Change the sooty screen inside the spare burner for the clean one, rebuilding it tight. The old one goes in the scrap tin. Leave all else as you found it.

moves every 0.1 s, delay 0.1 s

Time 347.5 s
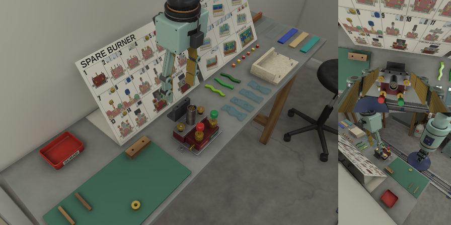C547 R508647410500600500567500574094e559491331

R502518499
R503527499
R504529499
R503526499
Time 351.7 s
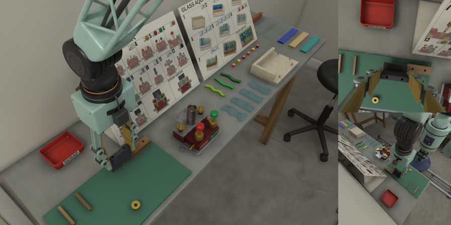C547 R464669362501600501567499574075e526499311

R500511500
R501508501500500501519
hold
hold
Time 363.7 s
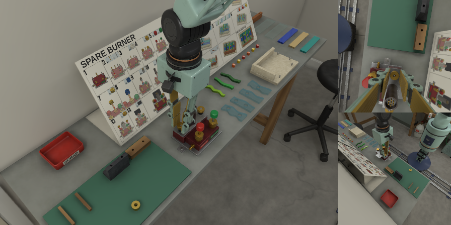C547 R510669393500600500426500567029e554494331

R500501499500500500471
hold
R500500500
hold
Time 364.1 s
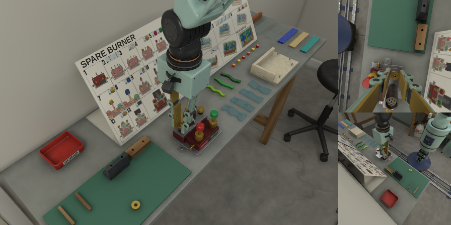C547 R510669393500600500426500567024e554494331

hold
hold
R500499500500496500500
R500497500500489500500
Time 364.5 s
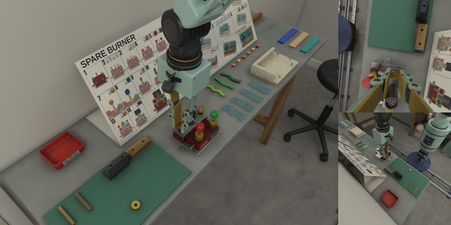C547 R510669393500600500426500567023e554494331

R500497500500488500500
R500498500500493500500
hold
hold
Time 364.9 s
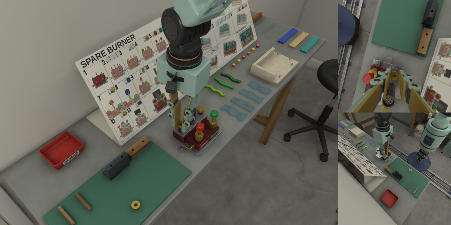C547 R510668393500600500417500556023e554493330

R500494500500501500500
R499489499500502500500
R493486494500503500500
R485489488500503500500
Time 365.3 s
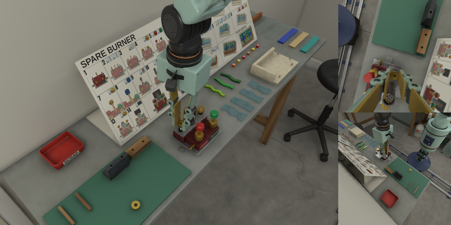C547 R510666392500600500418500557023e555492329

R479500483500502500500
R475512480500502500500
R474521480499503500500
R476522481
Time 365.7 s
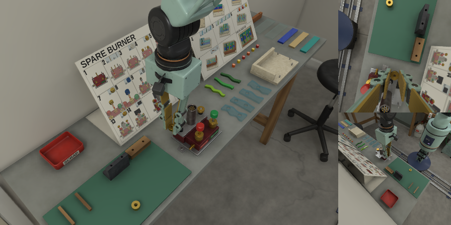C547 R502666386500600501420500560023e550492325

R479525483500502501500
R482527485500503501500
R489523490500503501500
R495518496500502502500
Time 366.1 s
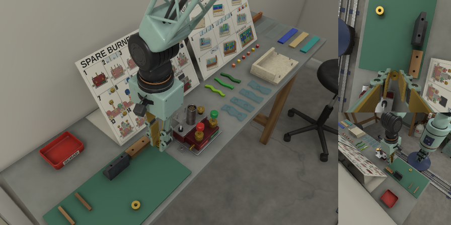C547 R492676378501600500423501564023e540498325

R499511499500503502500
R500507500500503501511
hold
R500501500
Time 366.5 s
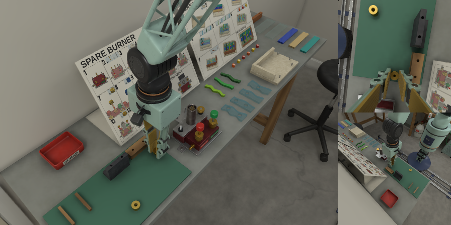C547 R491682377500600500426500567023e537501327

hold
hold
hold
R502488502
R504475505
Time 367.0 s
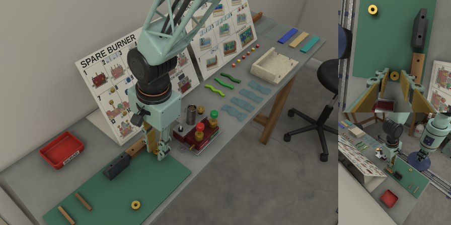C547 R491682377500600500426500567034e537502327

R511464510
R516462516500501500500
R522464520499508500500
R525467524499515500500
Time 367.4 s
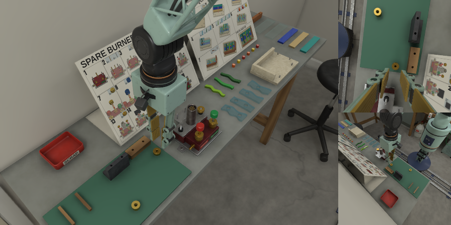C547 R495669381500600501426499567034e545494323

R528472527499518499500
R530475528500519499500
R531479529500519499500
R532482530500518499500
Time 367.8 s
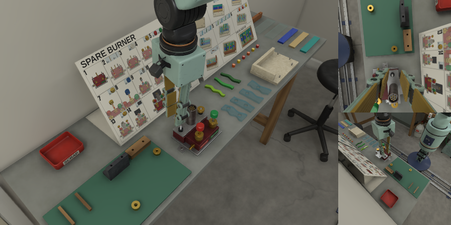C547 R507656392499600500445499583034e557488325

R533486532500518499500
R533493531500518499500
R530509528500518499500
R524524522501517499500
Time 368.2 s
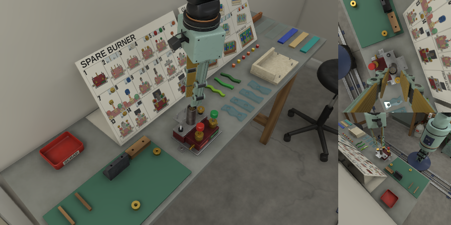C547 R521650406499600499470500595034e566487330

R513535513501511498500
R504538503
R499533500
R499523499
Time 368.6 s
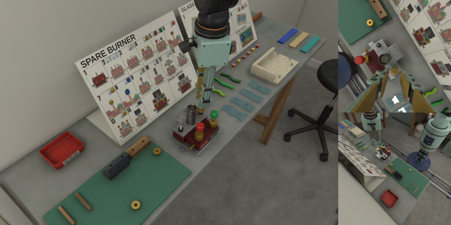C547 R527662412500600499486501599034e567495339

R499513499
R499509499
hold
hold
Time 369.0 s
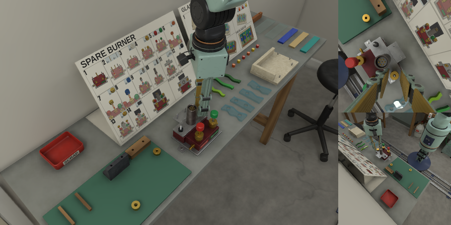C547 R527670412500600500486501599034e564498342

hold
R500500500500500500466
hold
hold
hold
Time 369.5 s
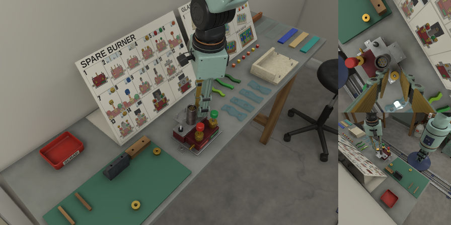C547 R527670412500600500486500599034e564498342

hold
hold
hold
hold
R500500500500483500500
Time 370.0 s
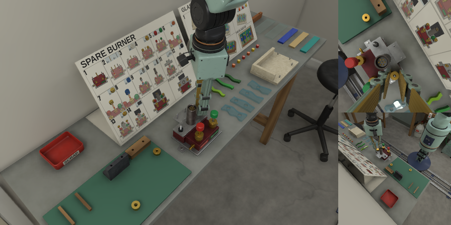C547 R527670412500600500486500599023e564498342

R500500500500467500500
R500500500500460500500
R500500500500460500500
R500500500500468500510
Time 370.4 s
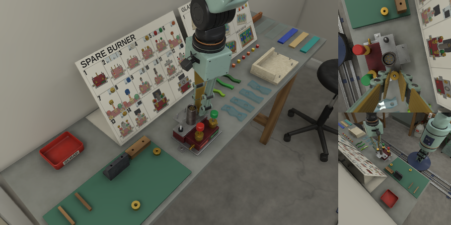C547 R527670412500600500449500586023e564498342

R500500500500484500506
hold
R500500500500500500500
R496500497
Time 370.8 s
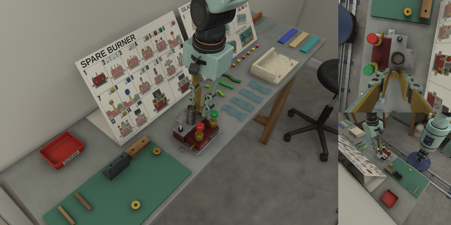C547 R527670412500600500426500567029e564498342

R488500491
R491500497
R511500516
R524500525
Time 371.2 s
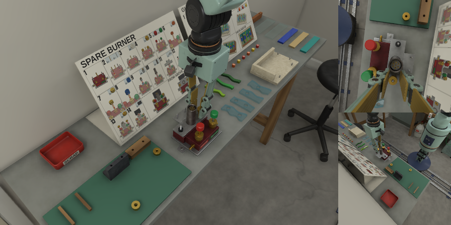C547 R524670410501600500426500567030e562498341

R520500515
R503500493
R483500476
R475500473
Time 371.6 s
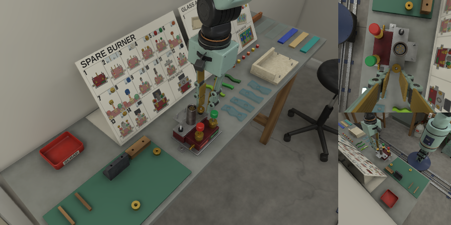C547 R531670415500600500426500567030e567498343

R482500486
R498500508
R517501526
R525500527
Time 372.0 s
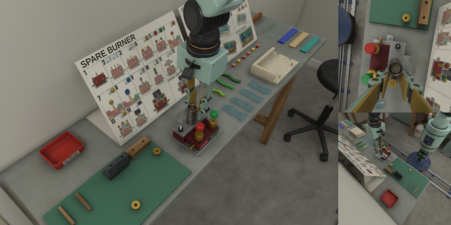C547 R524670409501600501426500567030e562497340

R520500515
R503500493
R483500475501500500500
R475500473
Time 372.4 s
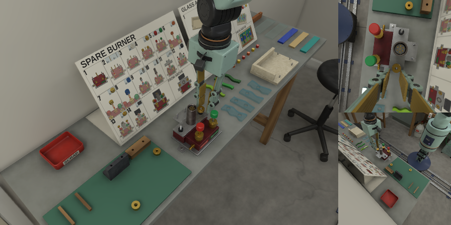C547 R531670415500600499426500567030e567498344

R482500487
R498500508
R517501525
R525500527
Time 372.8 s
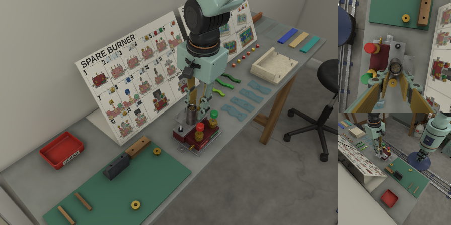C547 R524670409501600500426500567030e562498340

R519500515
R503500494
R484500475
R475500473
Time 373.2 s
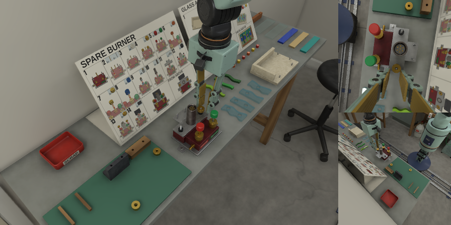C547 R531670415499600499426500567030e567499344

R481500486
R497500507
R517501526
R526500528
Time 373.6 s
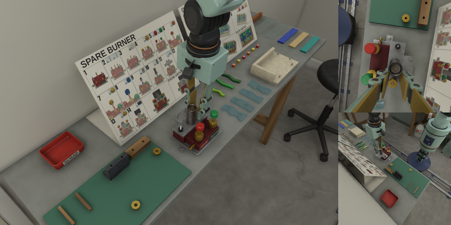C547 R524670409501600501426500567030e562497340

R519500515
R503500493
R483500475
R475500473
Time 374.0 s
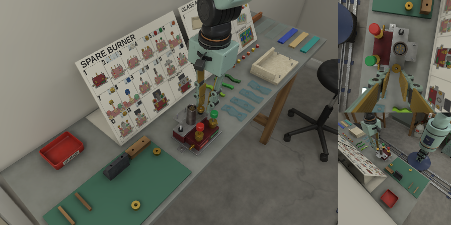C547 R531670415499600499426500567030e567499344

R481500486
R498500507
R517500525
R525500527
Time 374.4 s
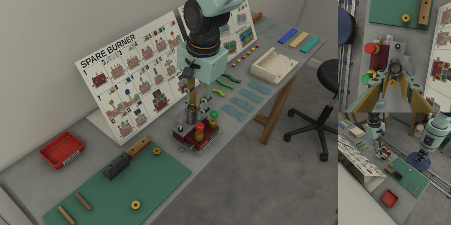C547 R524670409501600501426500567030e562497340

R519501515
R503500493
R484499475
R475499473
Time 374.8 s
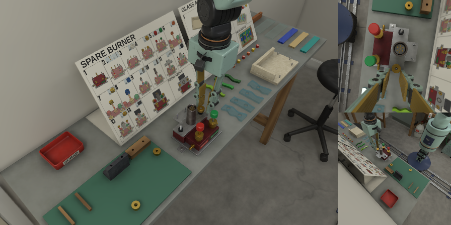C547 R531670415499600499426500567030e567499344

R481500486
R497500507
R517501526
R525500528
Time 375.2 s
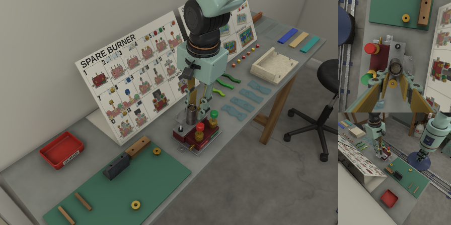C547 R524670409501600501426500567030e562497340

R519500515
R503500493
R484500475
R475500473
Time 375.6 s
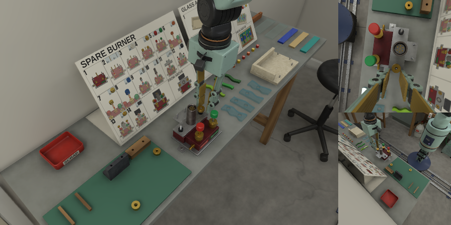C547 R531670415499600499426500567030e567498344

R481500486
R497500507
R517500525
R525500527
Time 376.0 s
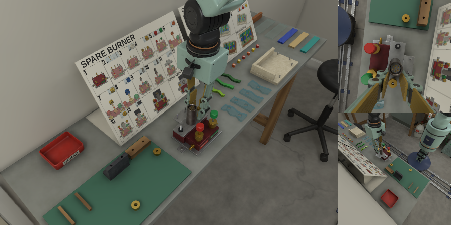C547 R524670409501600501426500567030e562497340

R519500515
R503500493
R484500475
R475500473
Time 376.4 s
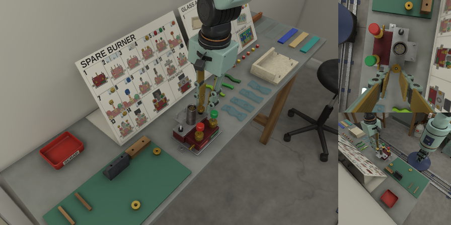C547 R531670415499600499426500567030e567499344

R481500486
R497500507
R517501526
R522500524
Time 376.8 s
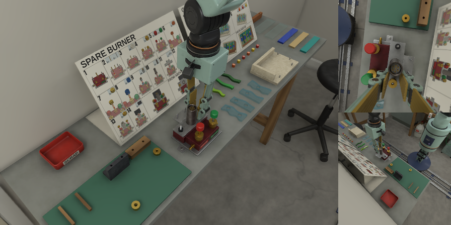C547 R524670409501600501426500567030e562497340

R507498506
R494497489
R494497491
R499499498
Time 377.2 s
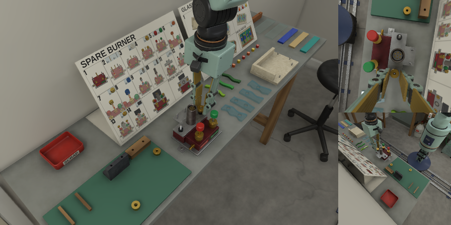C547 R528669412500600499426500567029e565498342

hold
R500500500500500500471
hold
hold
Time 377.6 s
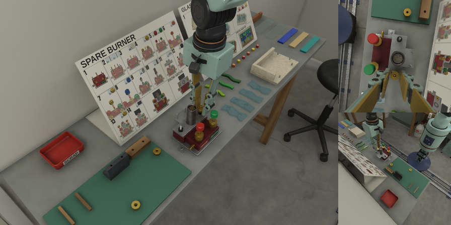C547 R527669412500600500426500567029e565497341

hold
hold
hold
R500499500500496500500
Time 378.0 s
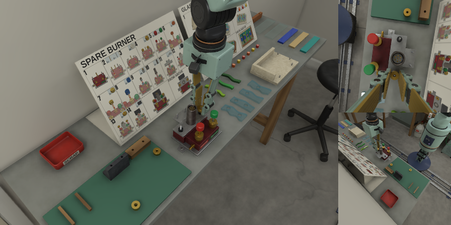C547 R527669412500600500426500567023e565497341

R500497500500489500500
R500497500500487500500
hold
hold
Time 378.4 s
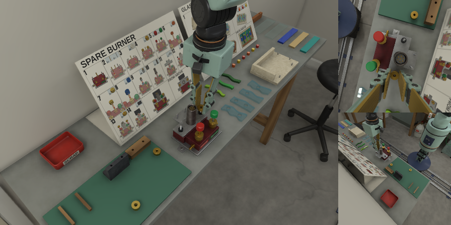C547 R527668412500600500417500556023e565497341

hold
R500494500
R500486500500501500500
R500476500500502500500
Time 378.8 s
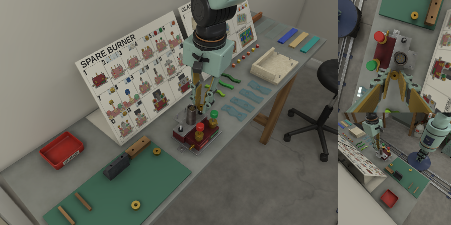C547 R527667412500600500417500556023e565496340

R498469498499502500500
R492467487499502500500
R484470474
R478483463500502499500
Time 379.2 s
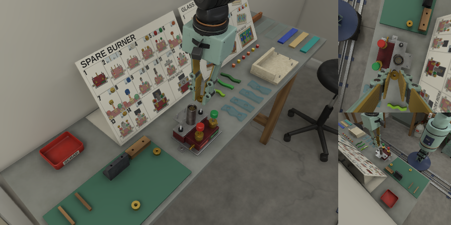C547 R525654408499600500419499559023e567490334

R475497457499502499500
R473510456499502500500
R474515457
R475520458498502501500
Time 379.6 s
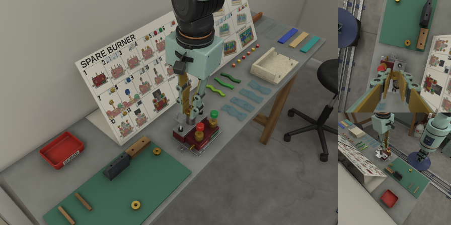C547 R514653390501600502421500561023e562484323

R476525460
R478531463498502501500
R481536468499502501500
R487539477
